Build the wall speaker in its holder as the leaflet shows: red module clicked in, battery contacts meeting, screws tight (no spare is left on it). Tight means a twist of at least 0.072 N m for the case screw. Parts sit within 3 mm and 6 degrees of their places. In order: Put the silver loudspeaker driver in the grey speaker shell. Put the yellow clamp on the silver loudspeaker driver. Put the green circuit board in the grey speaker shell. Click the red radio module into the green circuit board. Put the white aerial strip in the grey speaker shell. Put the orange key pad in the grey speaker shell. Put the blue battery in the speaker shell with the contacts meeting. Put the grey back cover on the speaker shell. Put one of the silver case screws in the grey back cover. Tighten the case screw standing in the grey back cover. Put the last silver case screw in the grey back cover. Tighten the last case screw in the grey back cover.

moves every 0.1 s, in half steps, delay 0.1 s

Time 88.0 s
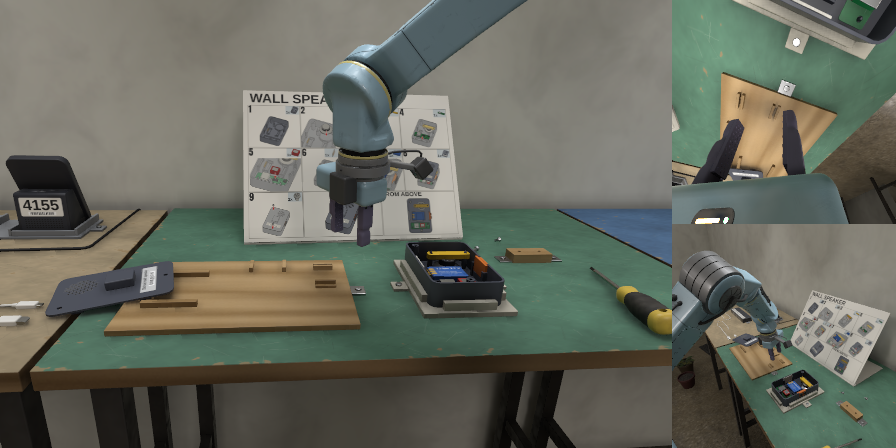C518 R507550395502599511566507425048e565457346

R376498494511442495500e424526514
R376498497511442495500
R374500495511442492500
R373498493513442491500
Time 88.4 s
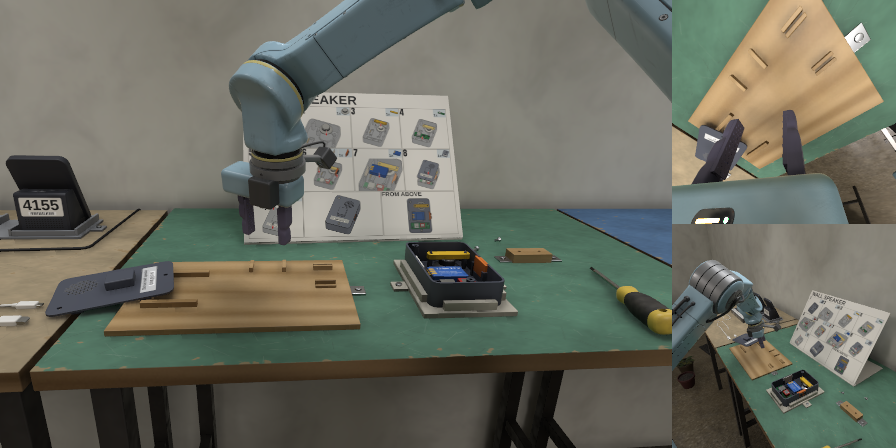C518 R479550393500598520592508463048e548463349

R376498494512444489500
R374498495512444486500
R373498496512444486500e403550487
R380498496512446486500e409556485
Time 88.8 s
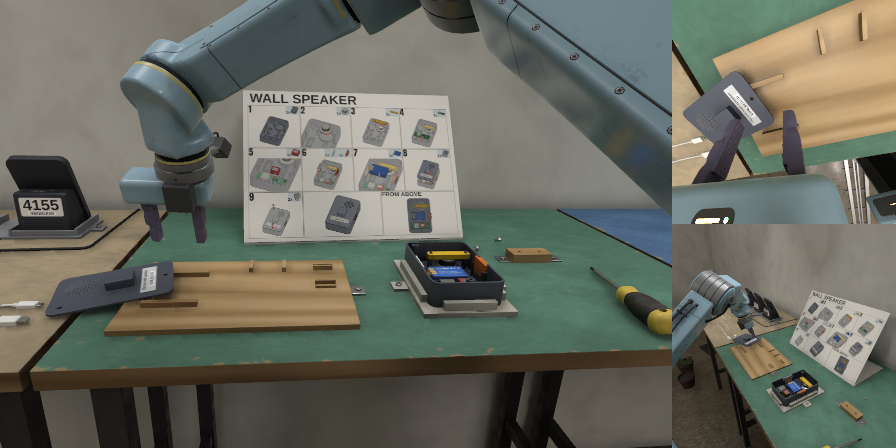C518 R451549391498596529600500506048e527472348

R402510496512454489500
R434526497509470491500
R468524500505484497500
R488512501
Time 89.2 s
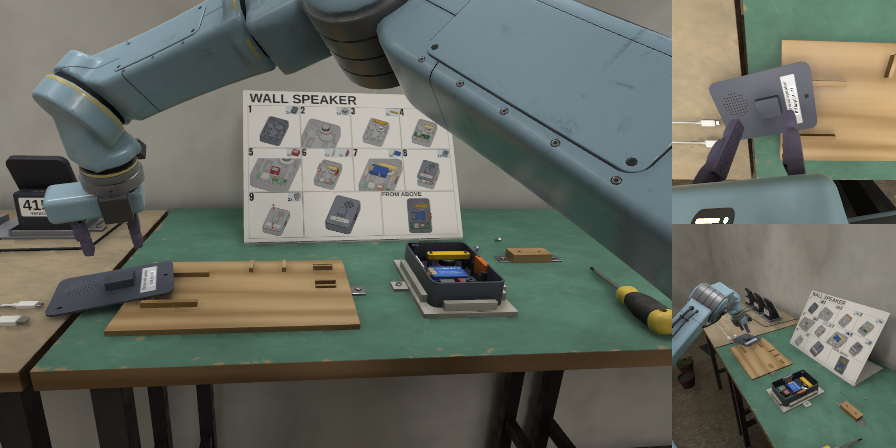C518 R433552390497594534594491534048e510483345

hold
hold
hold
R504522502
R503542505
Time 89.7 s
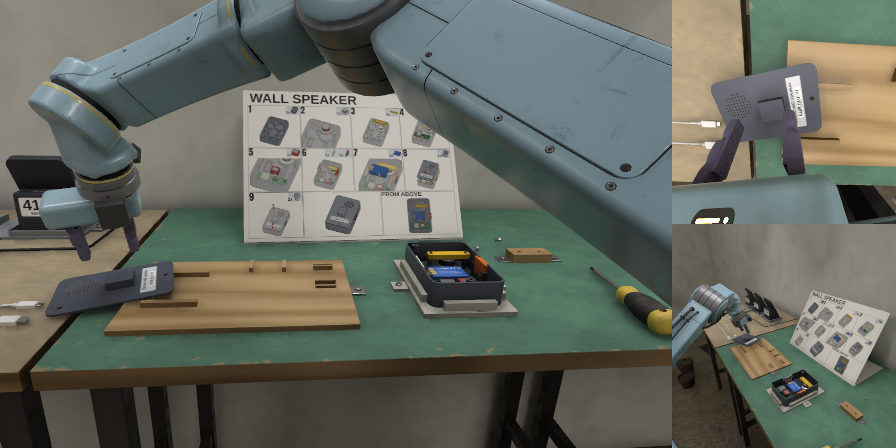C518 R432553390496594535593491535048e509484345

R503546505
R500536500
R499522498
R497512500
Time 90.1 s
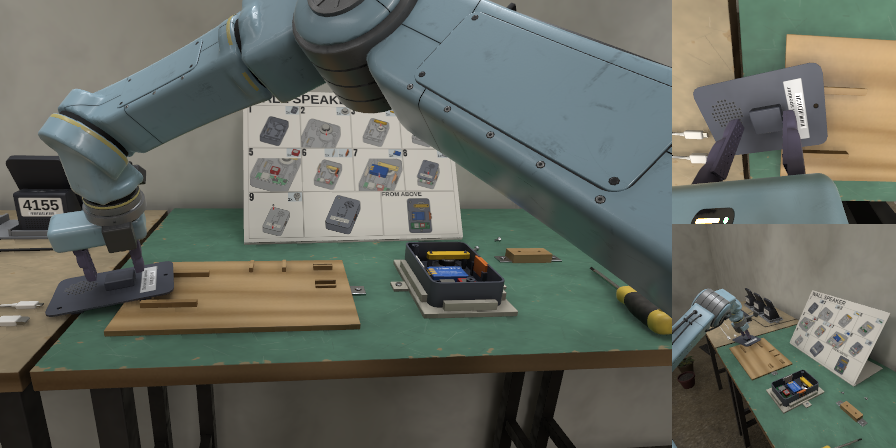C518 R433562391496594535593491535048e508488346

hold
R500502500
R500500500501500502460
R500500500501500502460
